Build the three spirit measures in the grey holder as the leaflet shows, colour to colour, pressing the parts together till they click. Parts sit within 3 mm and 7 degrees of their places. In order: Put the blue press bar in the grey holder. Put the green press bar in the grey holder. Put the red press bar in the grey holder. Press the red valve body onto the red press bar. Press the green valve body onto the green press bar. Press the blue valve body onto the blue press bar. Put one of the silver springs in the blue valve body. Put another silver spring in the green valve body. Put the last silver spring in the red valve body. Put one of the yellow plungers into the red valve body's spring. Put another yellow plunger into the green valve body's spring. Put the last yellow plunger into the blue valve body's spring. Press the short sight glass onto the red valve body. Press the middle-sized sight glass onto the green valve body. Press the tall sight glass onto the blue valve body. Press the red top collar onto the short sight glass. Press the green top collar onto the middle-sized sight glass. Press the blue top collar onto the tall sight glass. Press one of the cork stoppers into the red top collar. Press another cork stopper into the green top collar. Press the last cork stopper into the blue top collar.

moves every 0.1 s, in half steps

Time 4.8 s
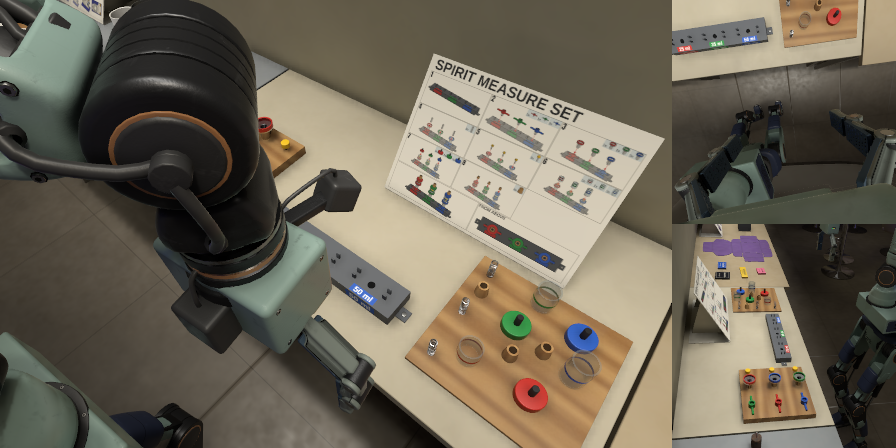C552 R485596291500600500584500446138e401506277

hold
B504502500
B515509500
B529516500
B540523500
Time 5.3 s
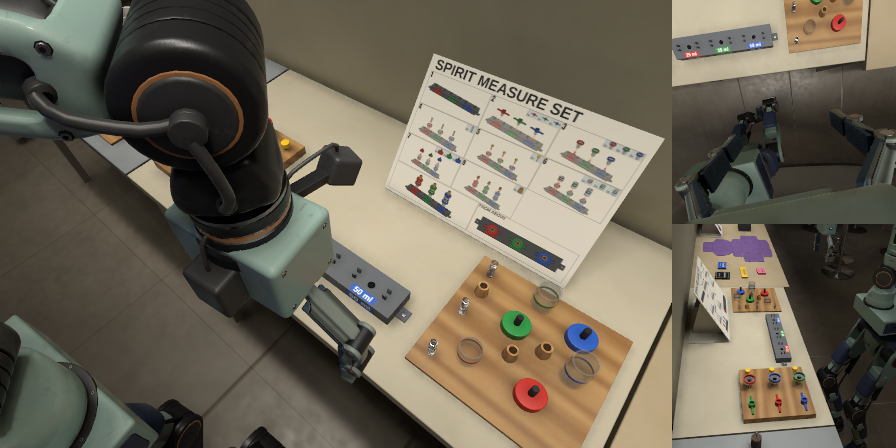C552 R486596297500600500584500446138e401506284

B546526500
B546526500
B540523500
B528517500
B515509500
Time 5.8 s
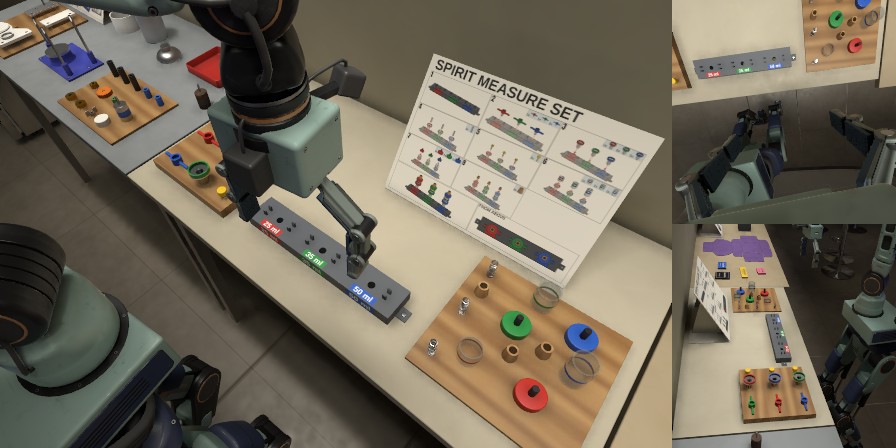C552 R487596324500600500584500446138e403506310

hold
hold
hold
hold
hold
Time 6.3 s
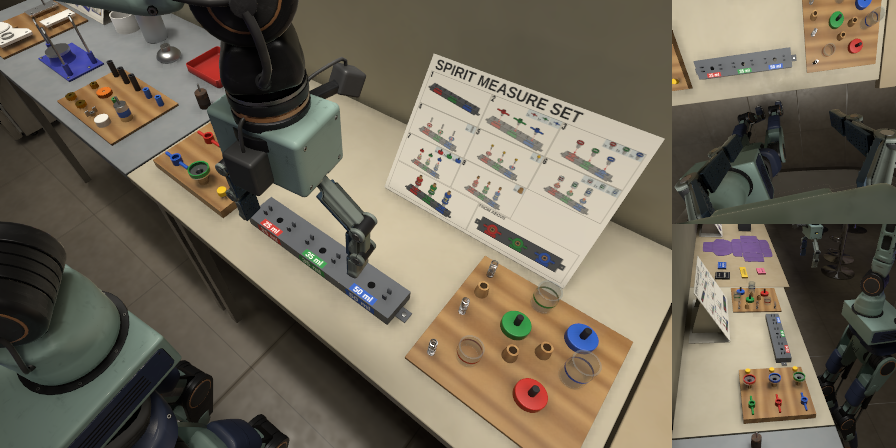C552 R487596324500600500584500446138e403506311

hold
R503504512500496500460
R508512531500490500460
R514522558500484500460
R517532580500476500460
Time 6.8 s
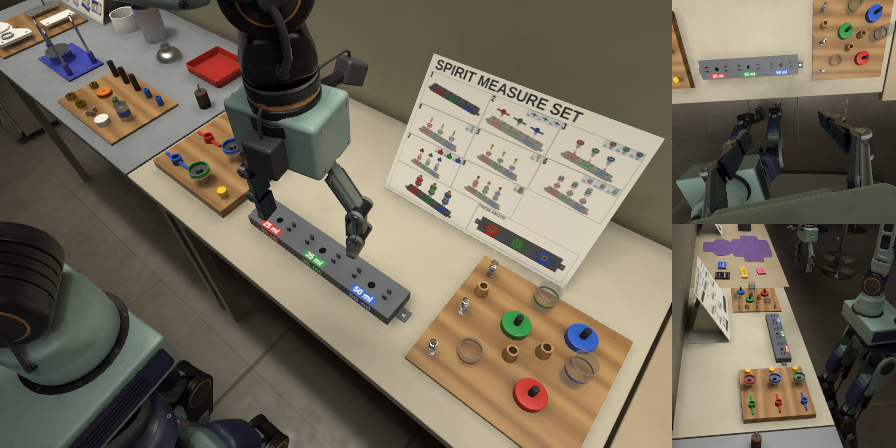C552 R489600333500600500588500453105e407506312

R512538595500472500460
R504542603500470500460
R492544604502470499460
R481544601502470499471
R470542596502470499500
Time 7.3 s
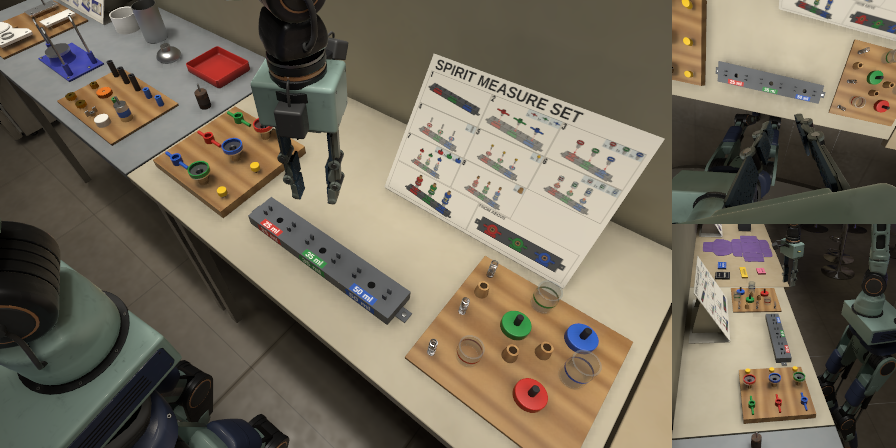C552 R488611360499600499598500480040e418507318

R462542595502468499500
R450542591502468499500
R443540588502470499500
R435538584503470501500
R430538580503468501500
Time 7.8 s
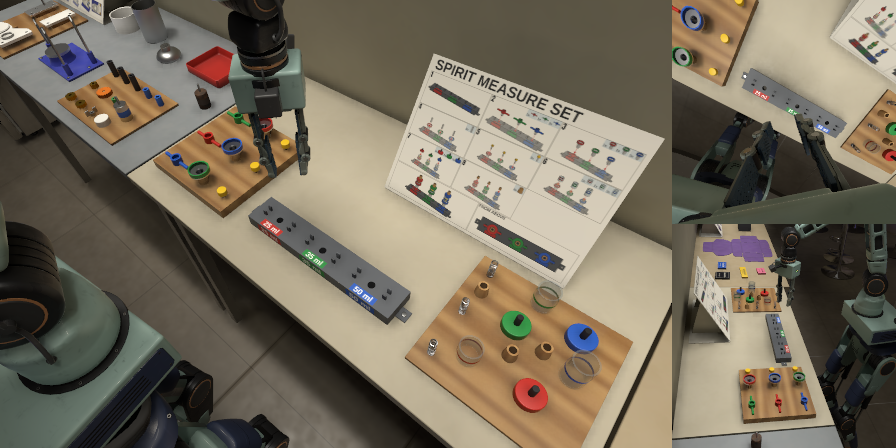C552 R472623384500600499600500510040e423509325

R425536576502468499500
R423536572500470500500
R421534569501470502500
R420532567501470502500
R416532565503470501500
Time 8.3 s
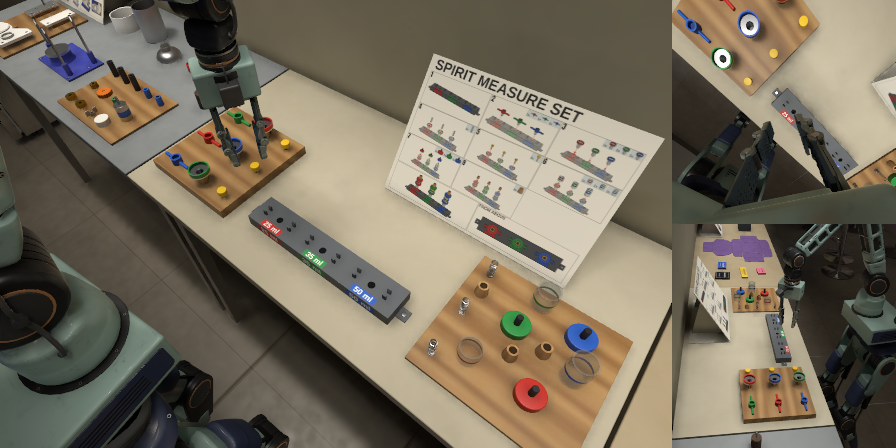C552 R450632403500600499593500538040e426511335

R413532565503470501500
R411532561500470500500
R413530560500470500500
R411532561501470502500
R412532558503470501500
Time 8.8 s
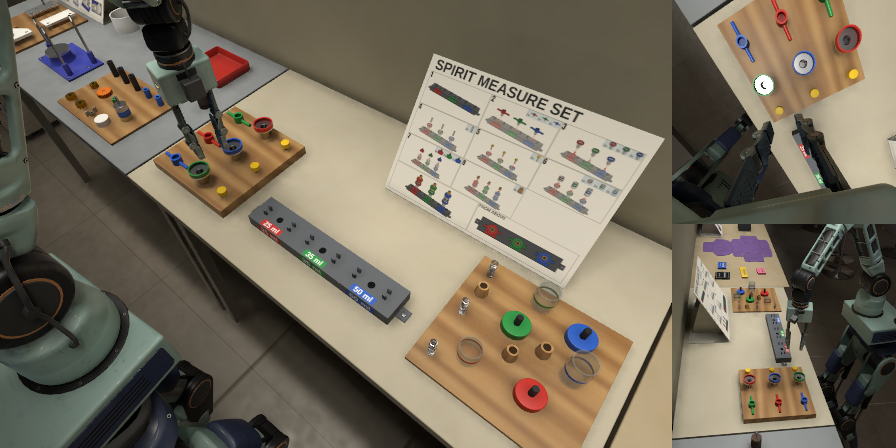C552 R426641420500600499578501563040e427517349

R410532560503468501500
R412532558501472502500e495534561
R413534560500482500500e490540564
R417536560
R421540562503498501500
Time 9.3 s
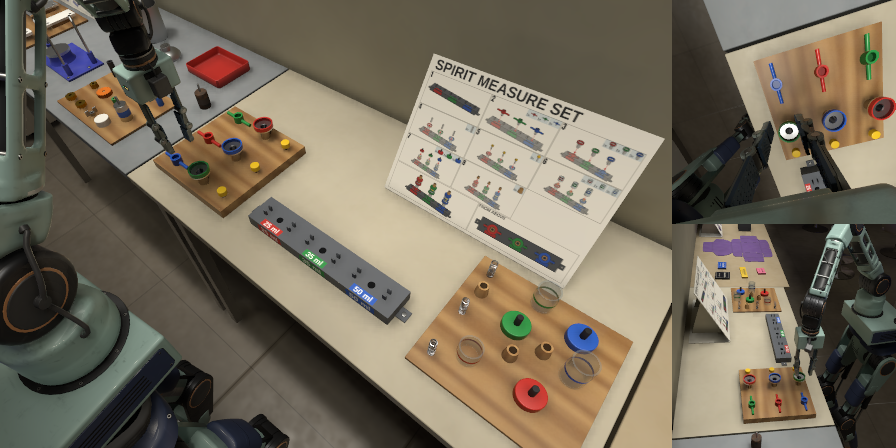C552 R402650436500600499566501575040e423527367

R436540559
R462534547
R482524531
R496510515
hold
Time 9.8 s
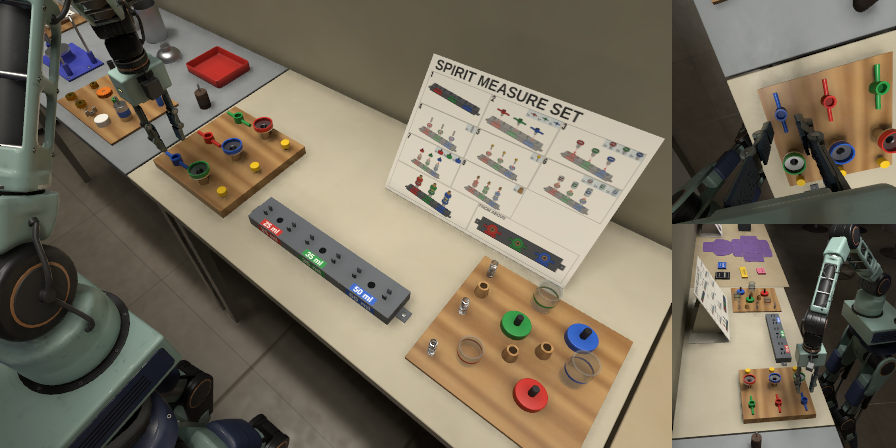C552 R394657445500600500566500575040e419536377

hold
hold
hold
hold
R497512499
R493524497
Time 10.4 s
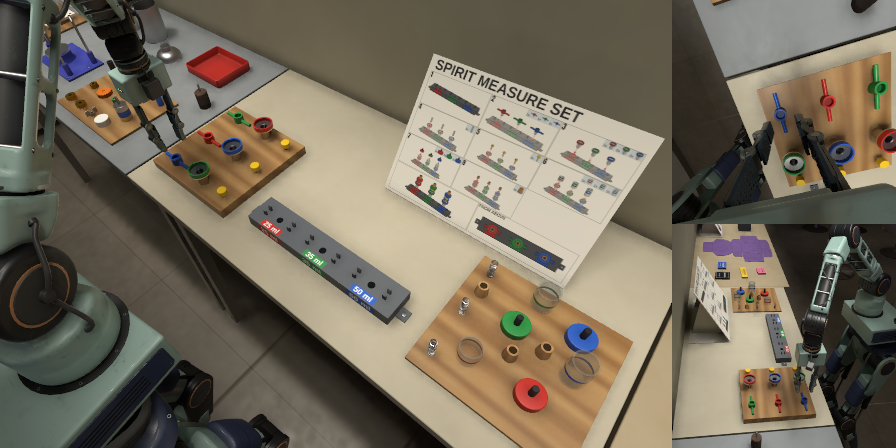C552 R394658445500600500566500575040e419536377

R491540497500498500500
R493548497
R497546499
R499538498
R500526500
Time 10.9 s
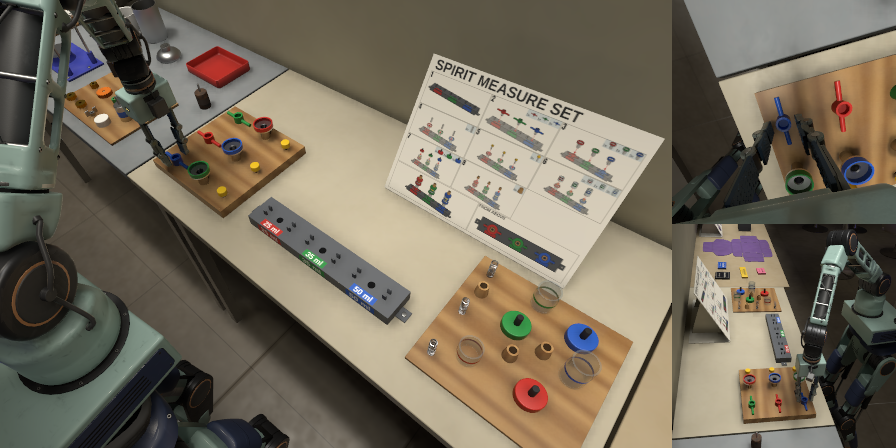C552 R393668444500600500565500576040e418541382

R500516500
R500508500
R500502500
hold
R500498500500500500460
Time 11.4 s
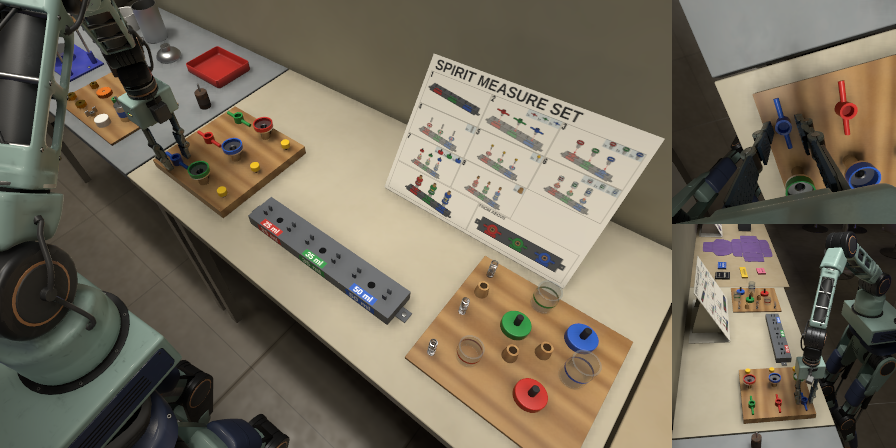C552 R393671444500600500565500576040e418543383

R500500500
hold
hold
hold
hold
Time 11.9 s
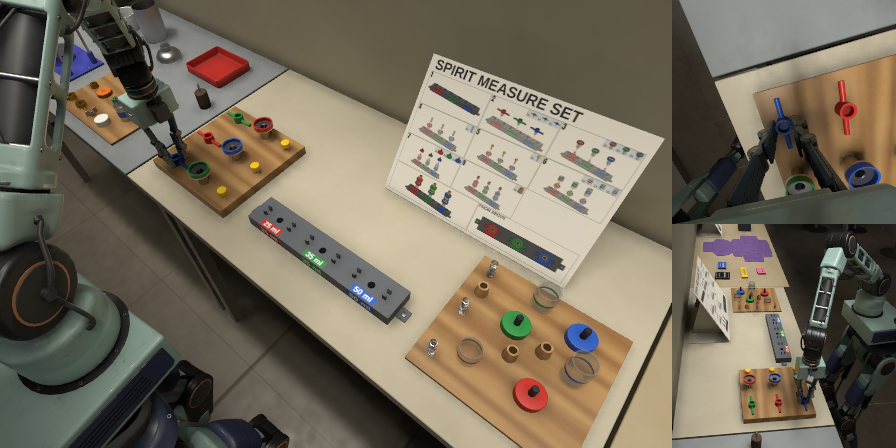C552 R393671444500600500565500576025e418543383

hold
hold
R500488500
R500474500
R500464500
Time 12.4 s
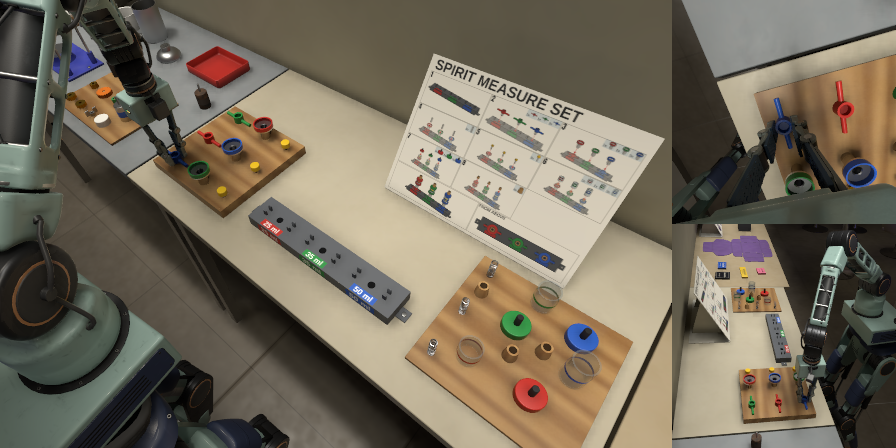C552 R393669444500600500565500576025e418541382

R502458499
R510444493
R521432481
R545432463
R567446446
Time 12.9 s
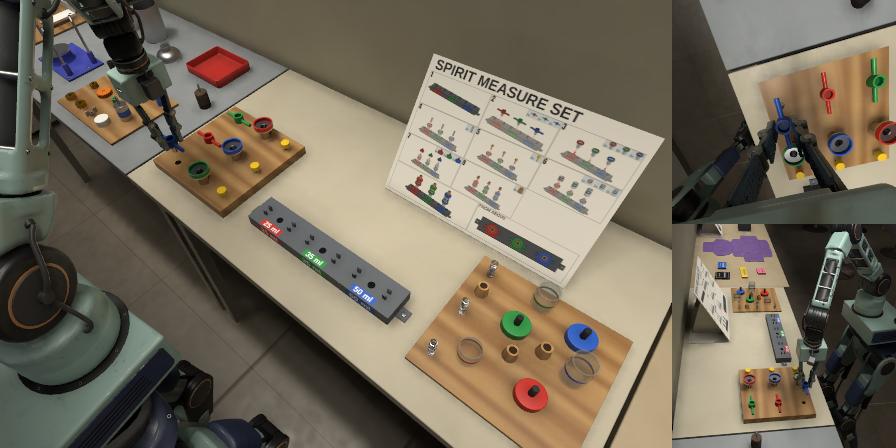C552 R396655442500600501565499576025e420531372

R580462435
R581478434
R583490433
R585494432
R585498432
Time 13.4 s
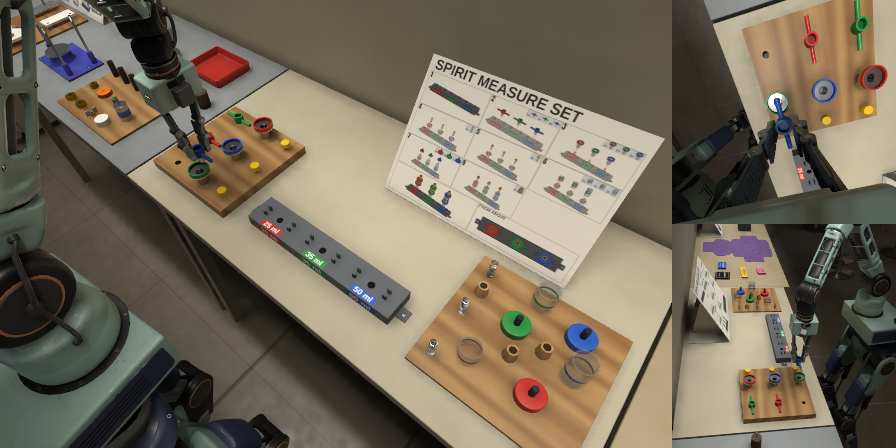C552 R421647422500600501565500576025e428520354

R585502432
R585504432
R588506430
R585506432
R586508431
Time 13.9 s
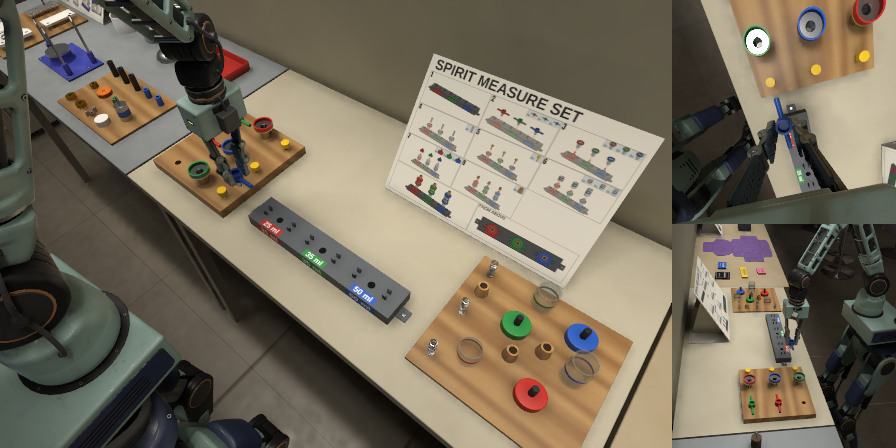C552 R444648404500600501565500576025e434516342

R583510430497502499500
R585510432
R586510431
R585510432
R585512429
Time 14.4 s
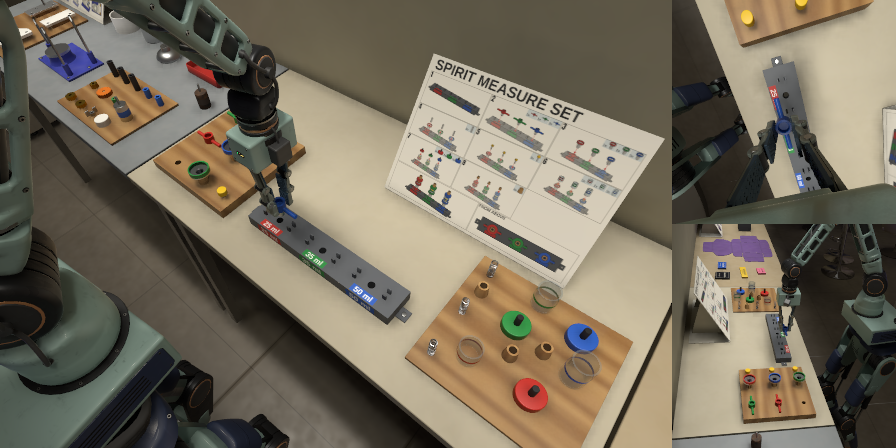C552 R467651385499600500566500575025e440516333

R586512431
R585512432
R586512431e540512466
R583512433
R585514432
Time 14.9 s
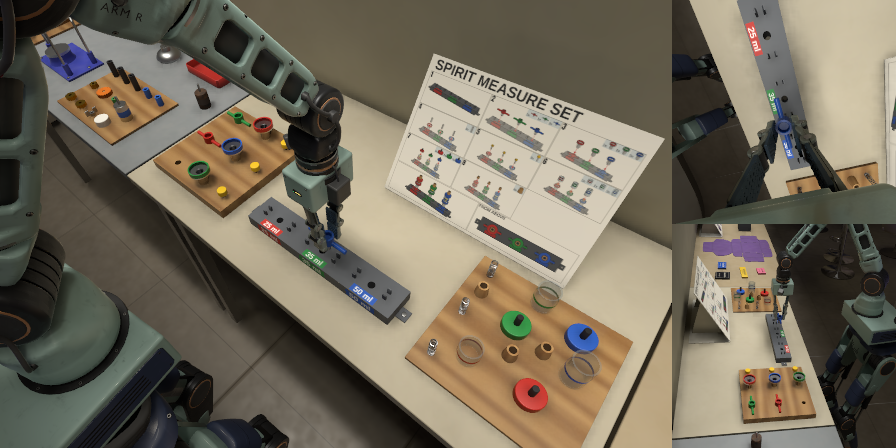C552 R491654367499600500566500575025e451519324

R581516434
R570514442
R549514458
R531512475
R515506490
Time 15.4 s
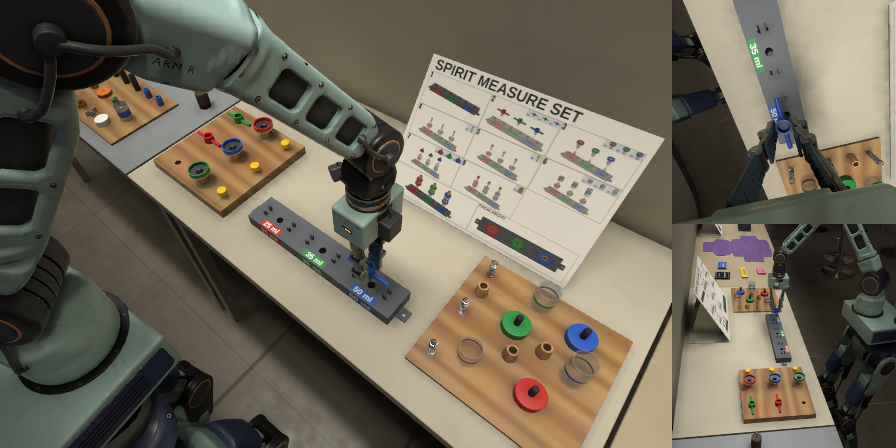C552 R507658354500600500566500575025e459524318

hold
hold
hold
R502504506
R502510511
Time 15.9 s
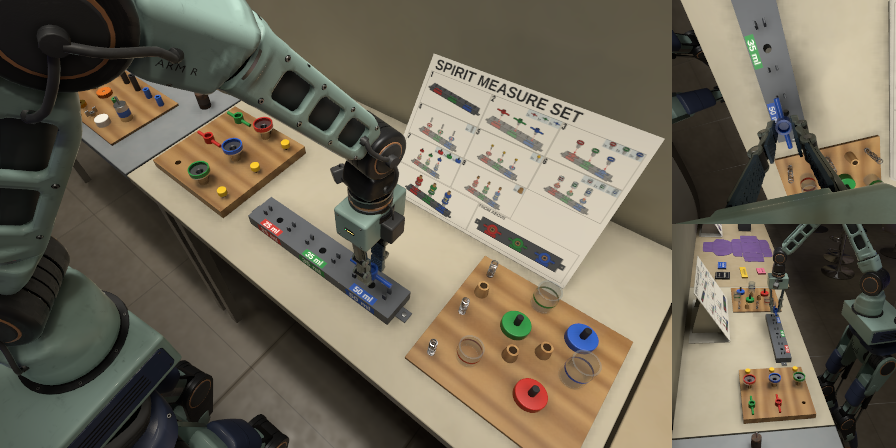C552 R508658354500600500566500575025e460524318

R501518509
R499524503
R500528500
R502528499
R500528500
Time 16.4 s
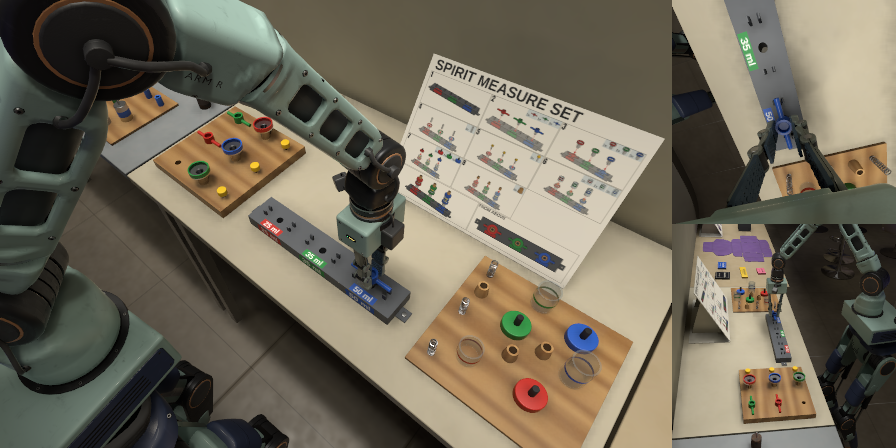C552 R508665355500600500566500575025e464528320

R500528500
R500522500
R500514500
R500506500
hold
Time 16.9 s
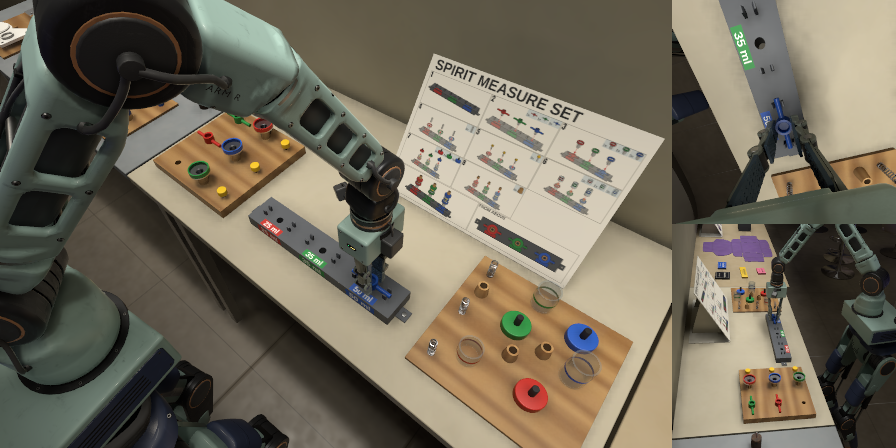C552 R508670355500600500566500575025e466530321

hold
R500500500500500500512
hold
hold
hold
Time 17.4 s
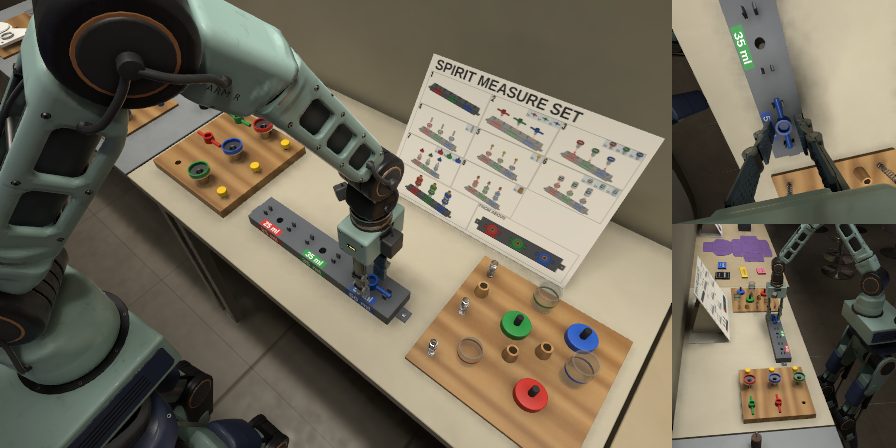C552 R508670355500600500566500575037e466530321

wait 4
R500492500
R500482500
R500472500
R498470504500500500503
R487466520
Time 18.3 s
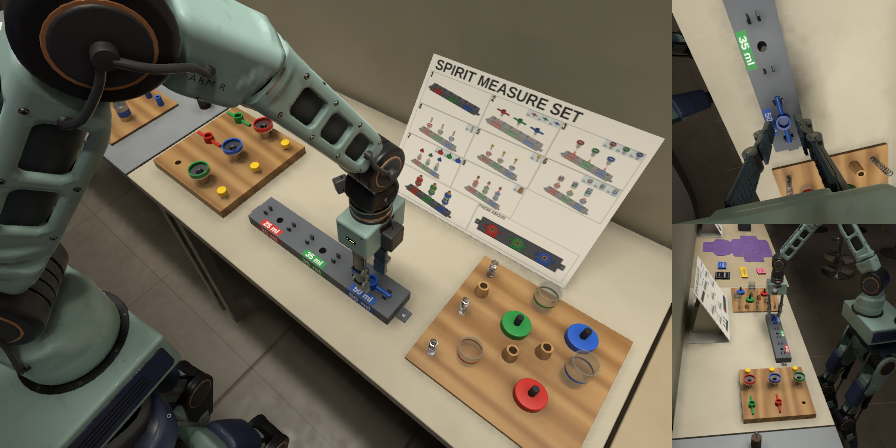C552 R508665355500600500566500575037e463527320

R474466541
R459468565
R447472583
R442474594
R439480593
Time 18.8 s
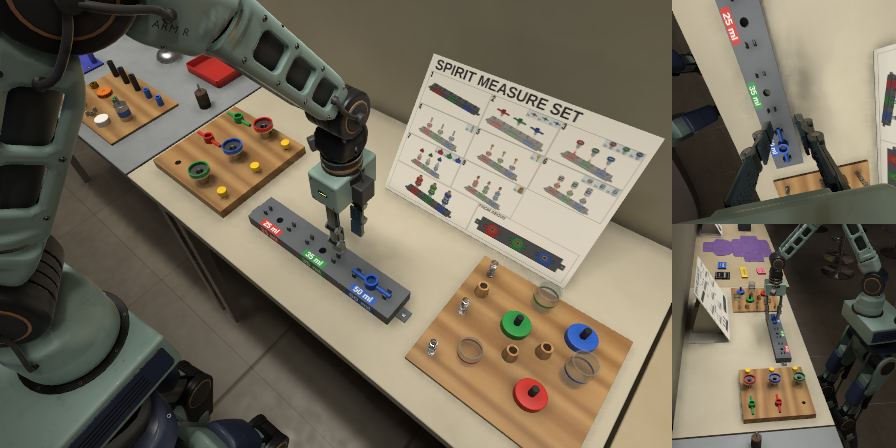C552 R496656373500600500566500575040e455523328

R444484592
R442486594
R442488594
R440490595
R441492592
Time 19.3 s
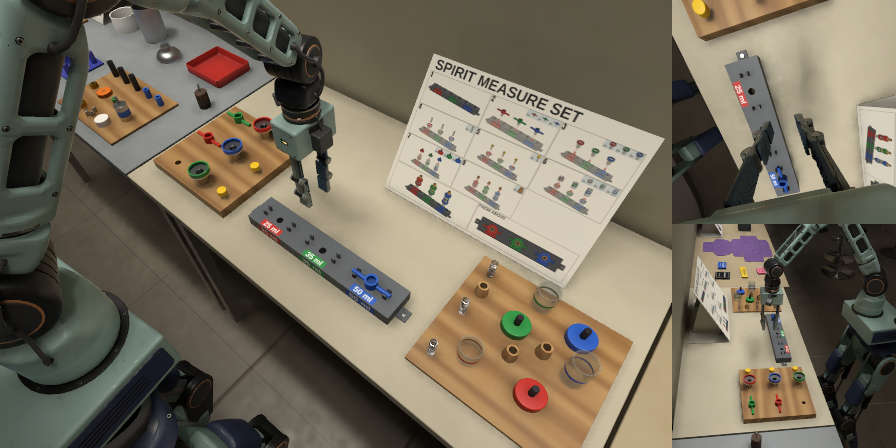C552 R480653398500600500566500575040e450523341

R440494595
R440496595
R440496595
R440498595
R440500595
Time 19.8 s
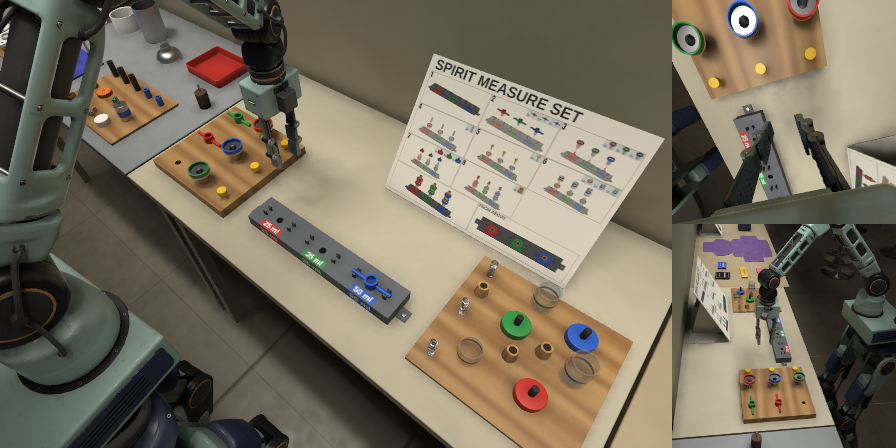C552 R464651424500600499566501575040e446529356

R439502593
R439502593
R440504595
R444508592
R442510594
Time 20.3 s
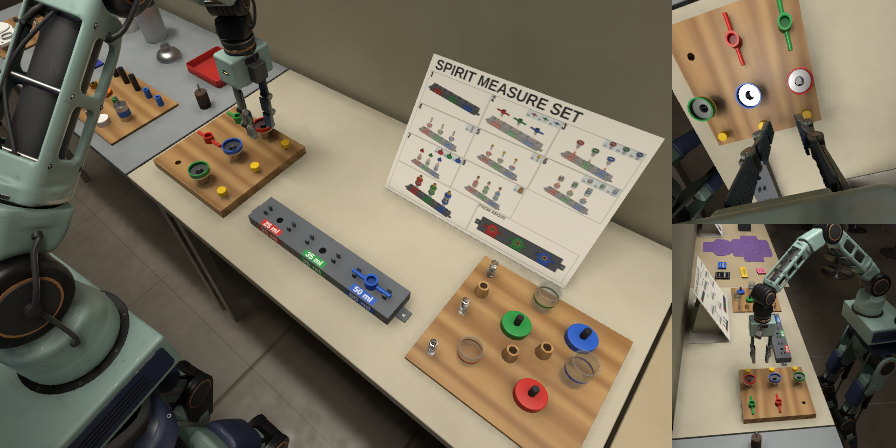C552 R449652447500600499566501575040e440540373

R442512594
R440514595
R441518592
R443522588
R449526579
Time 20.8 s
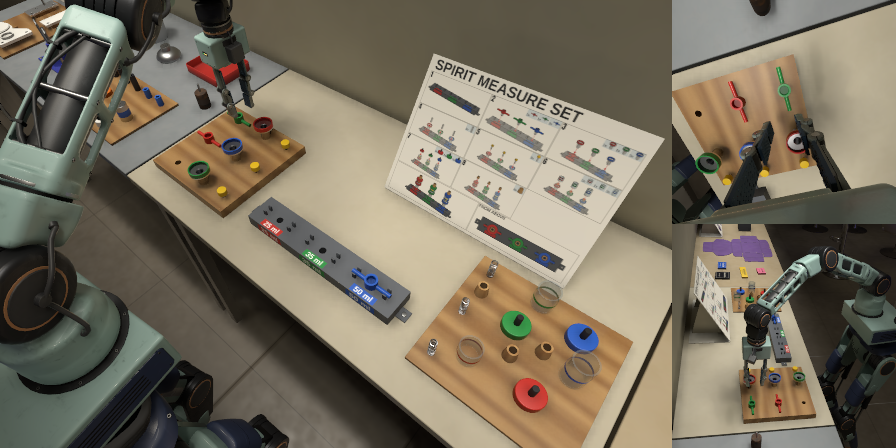C552 R431657474500600499566501575040e430560391

R464526555
R481522529
R494510513
hold
R501500502502500499500
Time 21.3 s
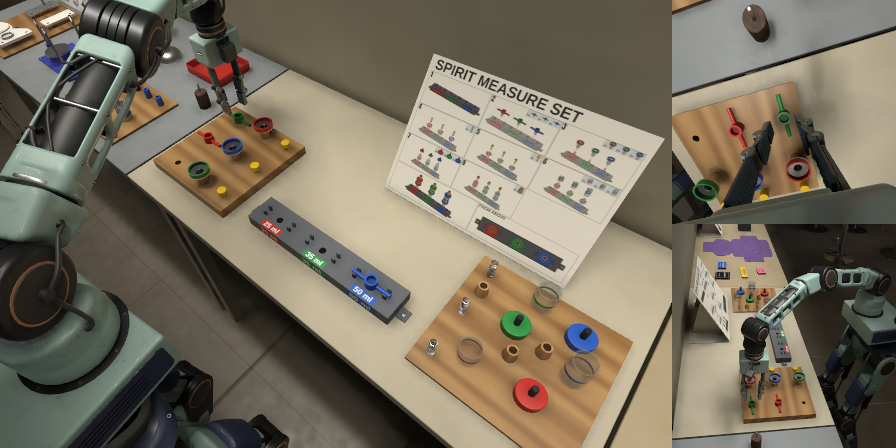C552 R426661482500600499566501575040e424572397

hold
R500502500
R501514502
R501528502
R498538501500498500500
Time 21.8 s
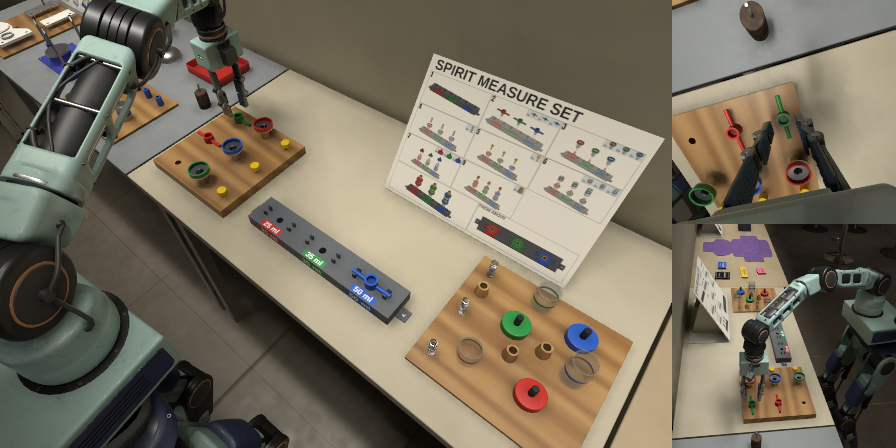C552 R426663482500600500566500575040e424574397

R500540500
R500532500
R501518502
R500506500
hold
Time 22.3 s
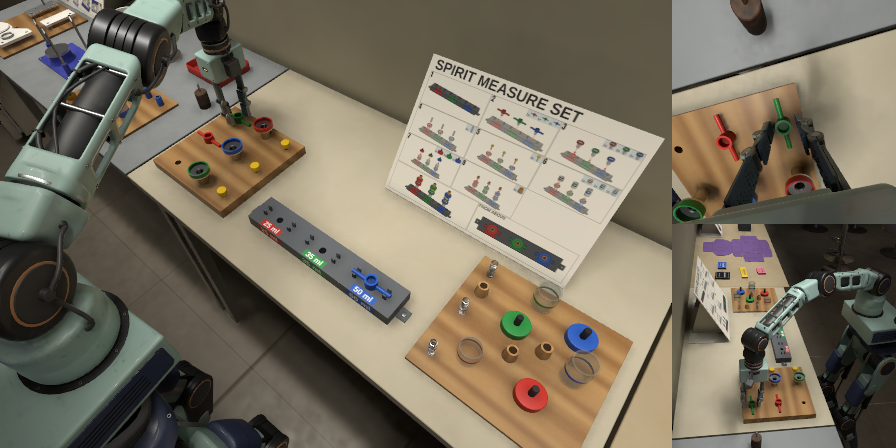C552 R426671482500600500566500576040e424577398

hold
R500500500500500500460
hold
hold
hold
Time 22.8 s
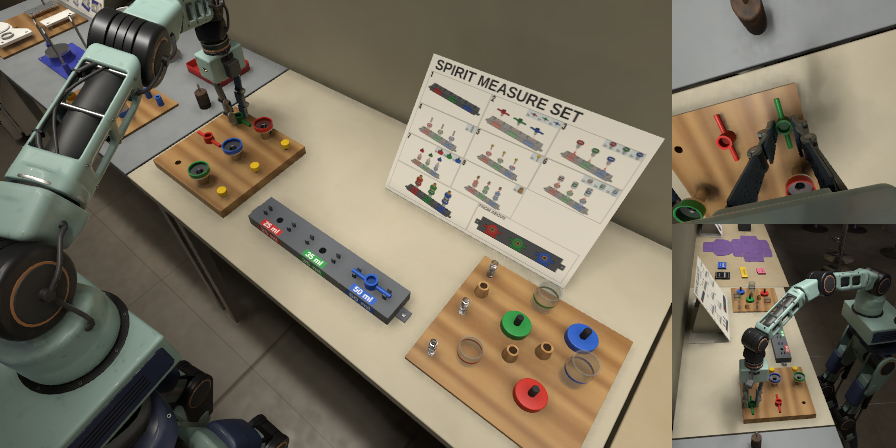C552 R426671482500600500566500576025e424577398

hold
hold
hold
hold
R500488500
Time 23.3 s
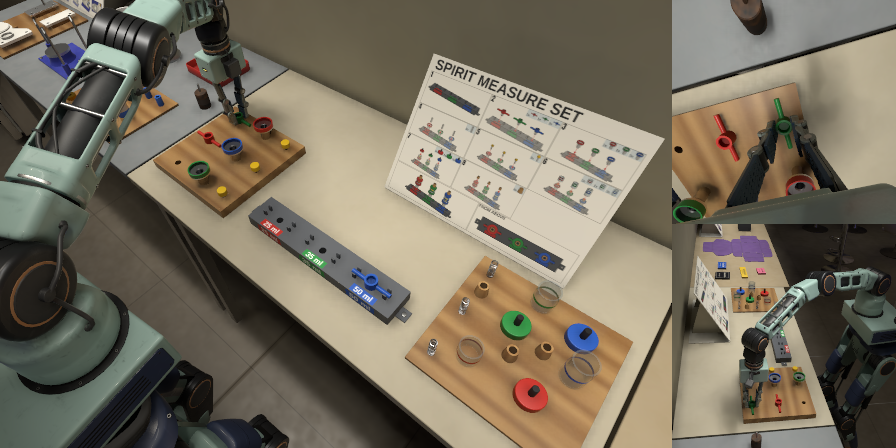C552 R426671482500600500566500576025e424577398

R500476500
R500464500
R502458496
R507448481
R513442458
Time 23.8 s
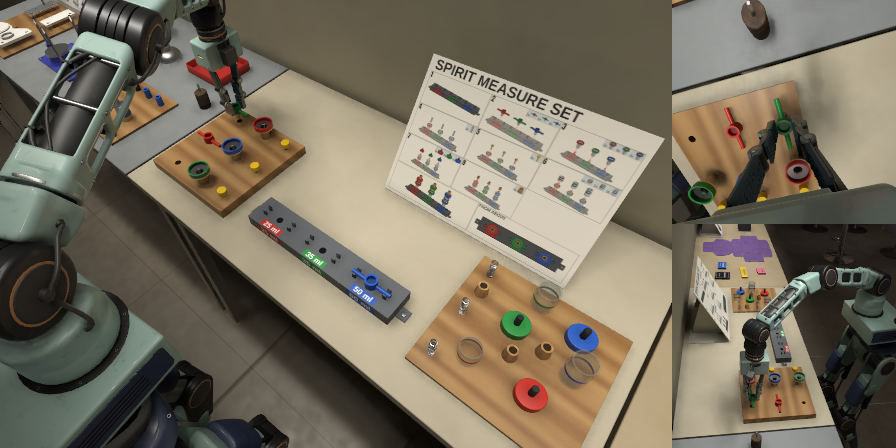C552 R426662481500600500565500576025e425569395

R524442431
R531450412
R536460406e540408430
R539466403
R540474401
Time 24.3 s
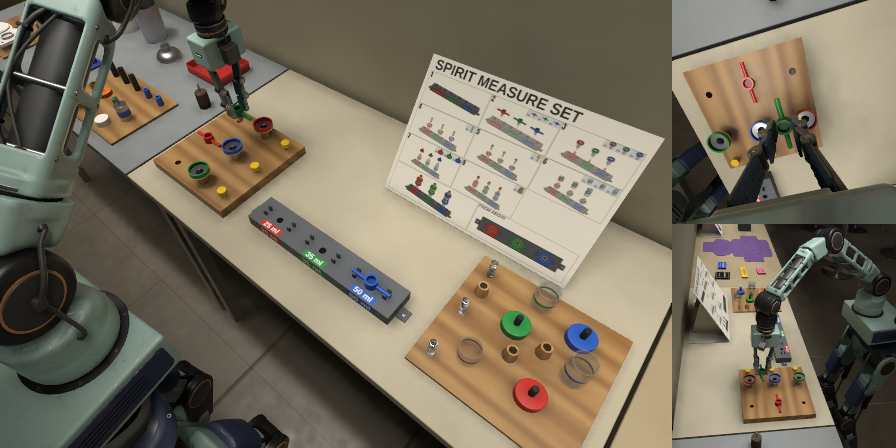C552 R434650461501600501565499576025e434542378

R542480400
R546484403
R549488403
R549494403
R550498405
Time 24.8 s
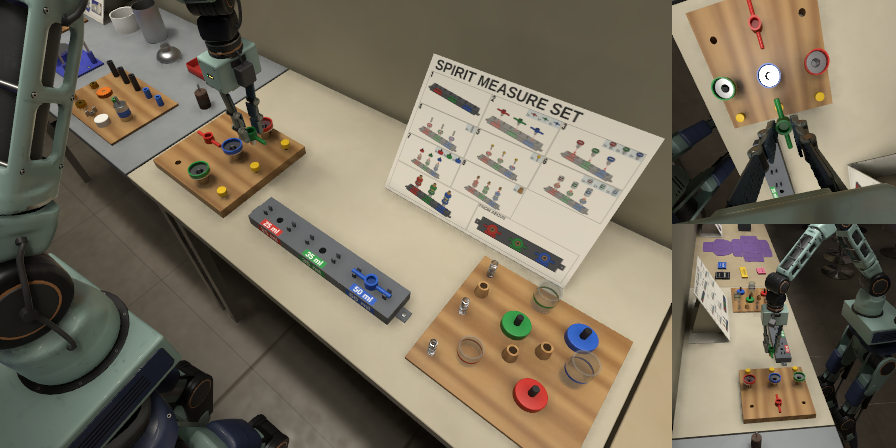C552 R447645431500600501565499576025e438526358

R552500405
R552504405
R554508404
R556512408
R557516409
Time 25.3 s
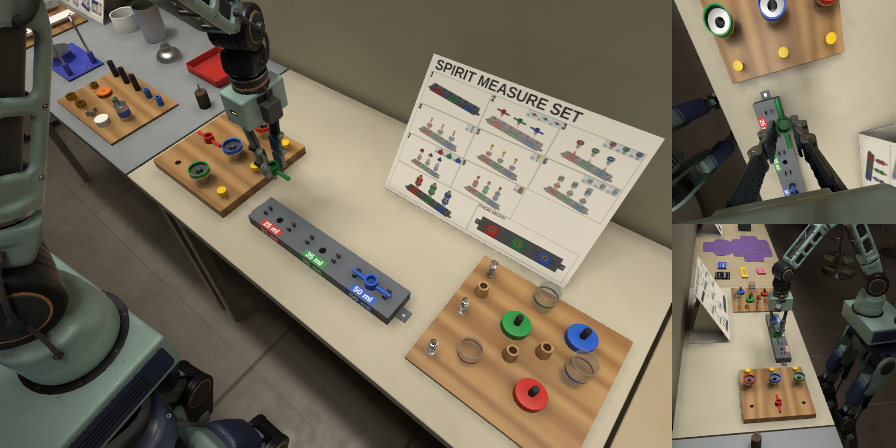C552 R461646408500600501565499576025e440519342

R560520410
R561524411
R561528414
R556530422
R551532433
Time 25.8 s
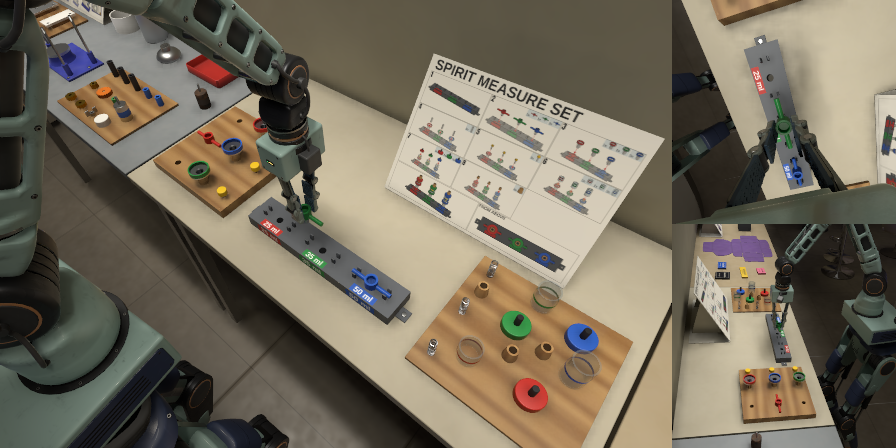C552 R479653382500600500565500576025e446518333

R537528454
R520522472
R509510489
R503502498
hold
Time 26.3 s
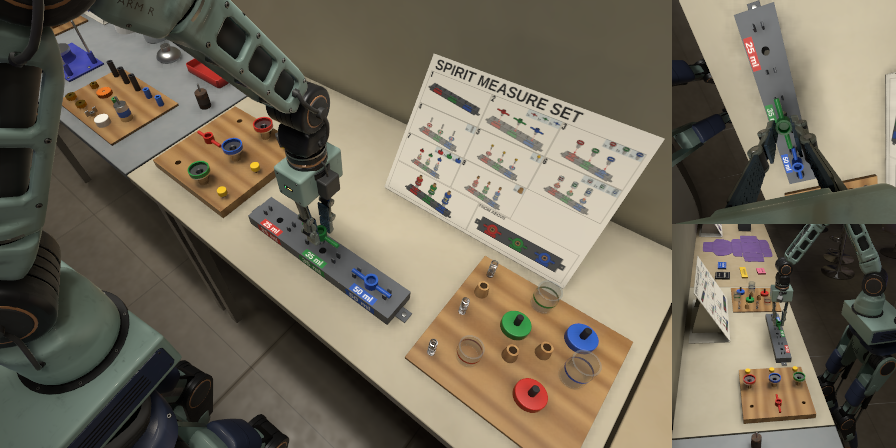C552 R485658375500600500565499576025e450520331

hold
R499512498
R499524498500502500500
R500530500
R501532502
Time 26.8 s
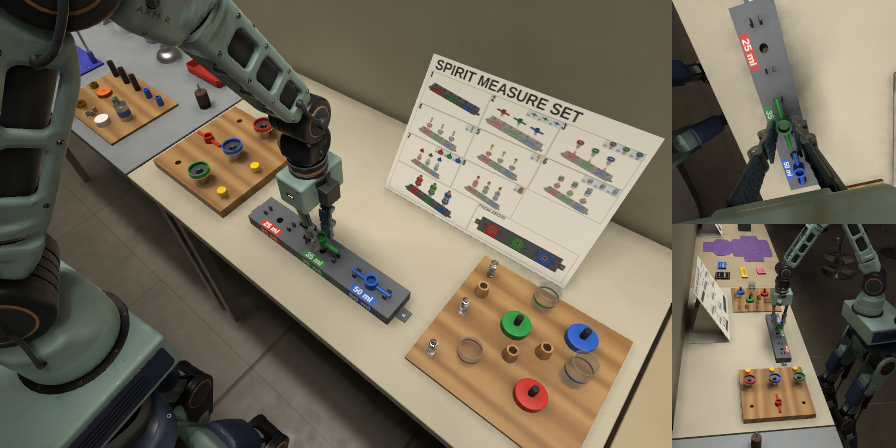C552 R484663375500600500566500575025e452522333

R500534500
R500534500
R500524500
R500514500
R500506500
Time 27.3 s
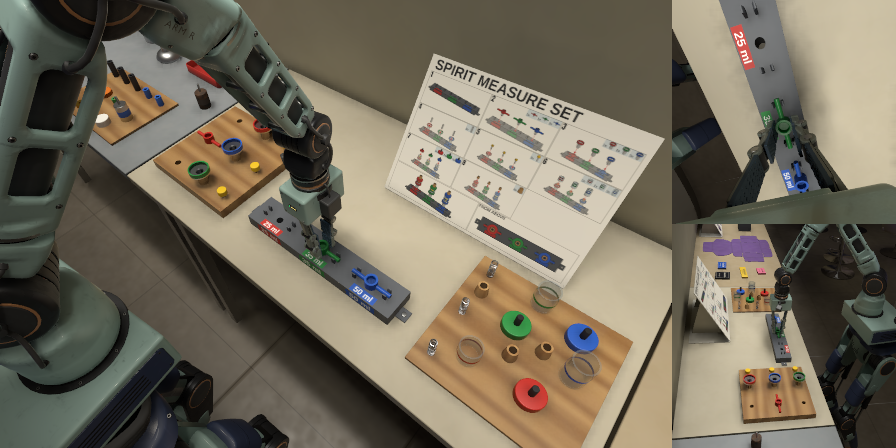C552 R484670375500600500566500575025e456526336

R500502500
hold
hold
R500502500500500500512
hold
R500500500
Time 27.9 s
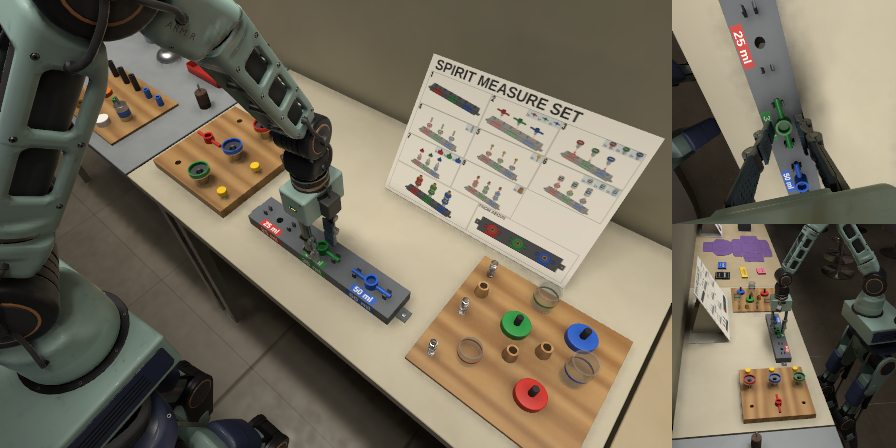C552 R484670375501600500566500575037e456526336

hold
hold
hold
R500492500
R500482500
R500474500
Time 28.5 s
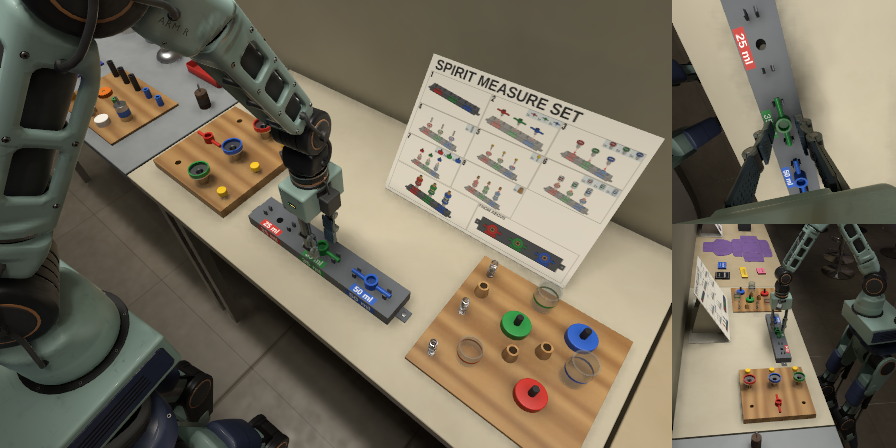C552 R484667375501600500566499575037e455525335

R499470503498500501503
R491466518
R479464538
R465466559
R454470576
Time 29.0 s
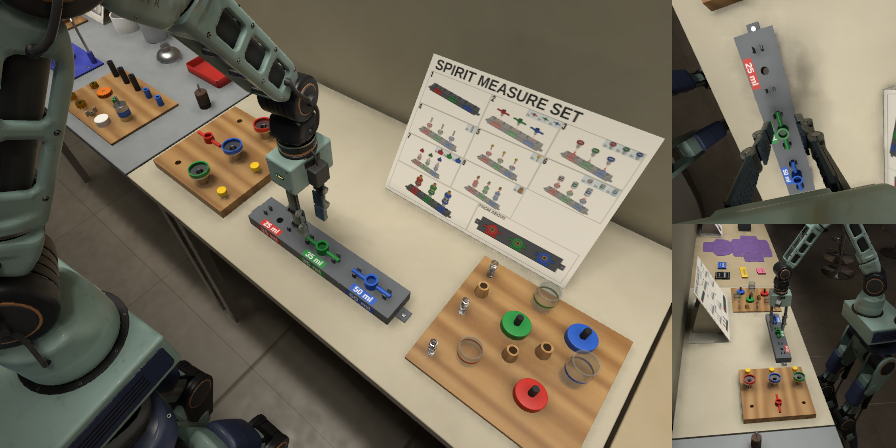C552 R479658385500600499566500575040e450521336

R447474583
R445480584
R444484582503500501500
R441488585
R437490582
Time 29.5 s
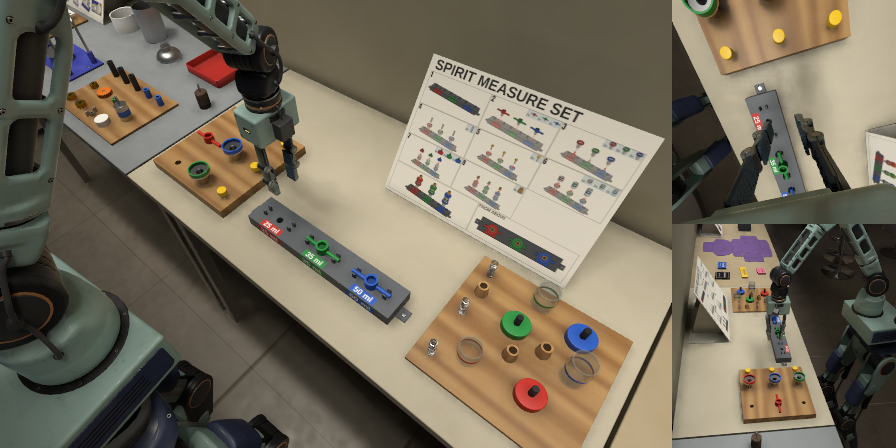C552 R463653407500600500566500575040e443522346

R437494582
R436496581
R436498581
R435500579
R432502579
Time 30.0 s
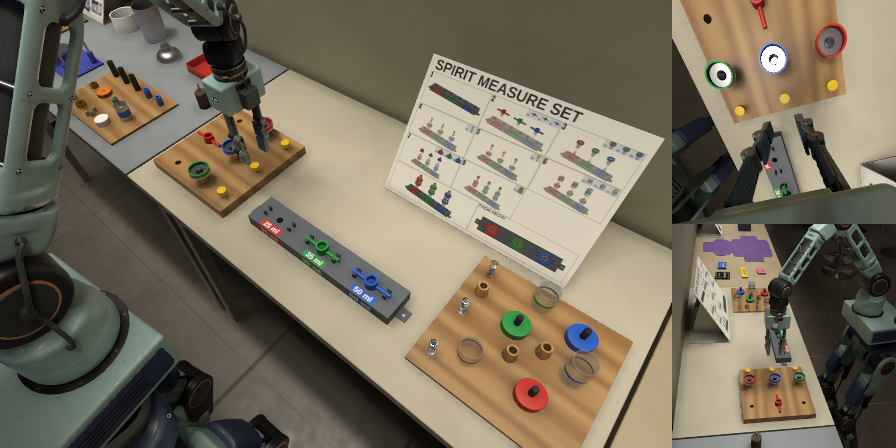C552 R445653429500600500566500575040e438527359

R431504577
R430506575
R429510574
R429512574
R427514570
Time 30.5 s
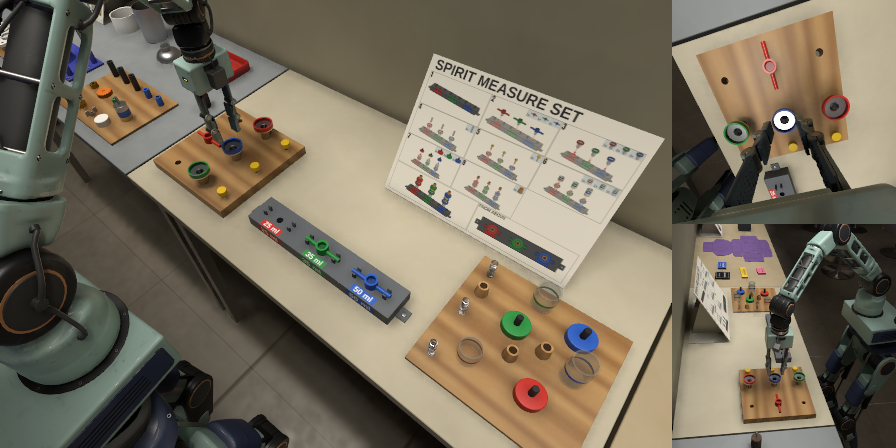C552 R426655449500600499566500575040e431536374

R427518567
R431522562
R440522554
R457520536
R476516521
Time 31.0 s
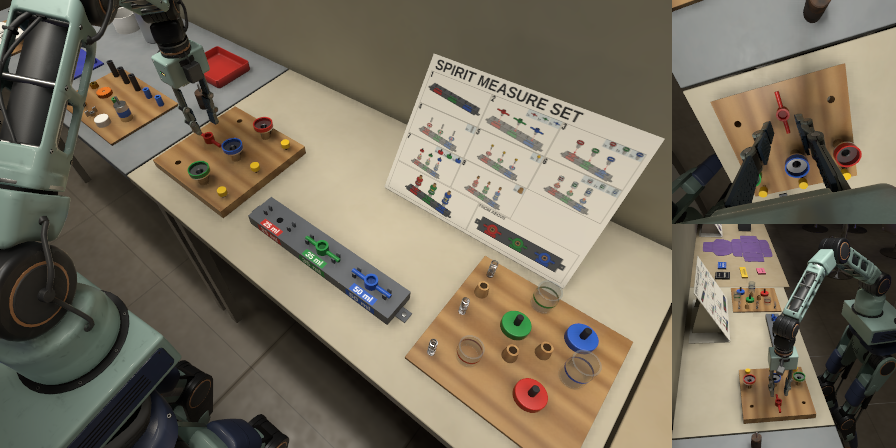C552 R410660462500600499566501575040e422548386

R491508508
hold
hold
hold
R500514500
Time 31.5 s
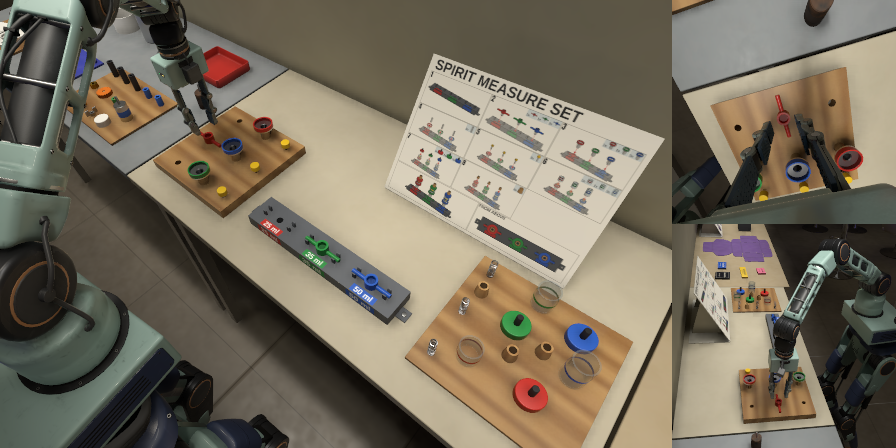C552 R409661463500600500566500575040e421549387

R500530500
R500538500500498500500
R499540498
R499530498
R500518500
